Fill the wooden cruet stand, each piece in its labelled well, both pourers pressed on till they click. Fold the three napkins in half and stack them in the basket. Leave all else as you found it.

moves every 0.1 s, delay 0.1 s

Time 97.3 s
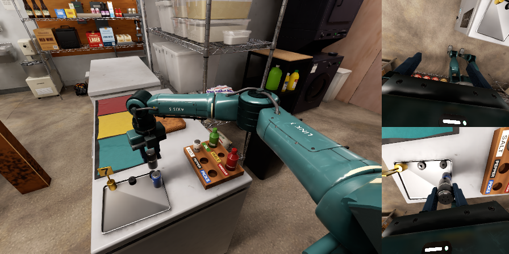C535 R470606352500600500585500553035e545547333 L400559265500600500591500541110e372525198 E476536

R538500519500504500500
R537500518
R537500518500503499500
R537500518500503499500
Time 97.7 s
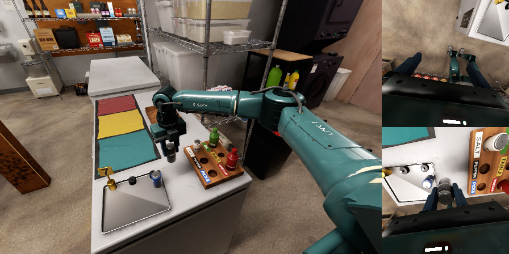C535 R485607360499600500587500549035e558547333 L400559265500600500591500541110e372525198 E476536

R538499518500503500500
R538499518500503500500
R538500518500504500500
R536502518500504499500
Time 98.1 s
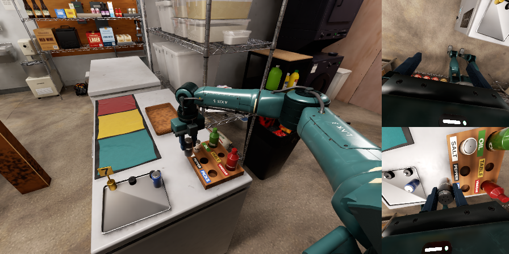C535 R501606368500600500589500545035e569546331 L400559265500600500591500541110e372525198 E476536

R532511516
R526521513500502500500
R516529507500501500500
R506529503
